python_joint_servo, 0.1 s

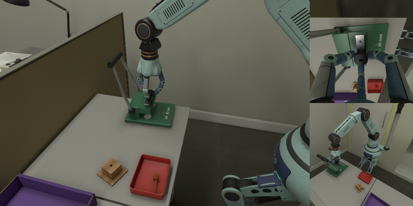R joints 12 31 86 3 53 -164, 526 -117 114, 0 0 -100, -87 50 0, 33, tips 0 -25 146, 20 12 145, -21 12 146. Torso joints 162. Base. Camera 325 568 557, 21 -79 -57, -97 -26 0
arm.servo_j([0.213, 0.533, 1.493, 0.049, 0.921, -2.856])
arm.gripper.move(0.033)
arm.move_thumb(0.000, -0.025, 0.146)
arm.move_index(0.020, 0.012, 0.145)
arm.move_middle(-0.021, 0.012, 0.146)
torso.move(0.162)
base.move(0.000, 0.000, 0.000)

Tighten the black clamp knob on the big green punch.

arm.servo_j([0.213, 0.535, 1.491, 0.048, 0.923, -2.857])
arm.gripper.move(0.000)
arm.move_thumb(0.000, -0.007, 0.137)
arm.move_index(-0.001, -0.001, 0.133)
arm.move_middle(0.001, 0.000, 0.132)
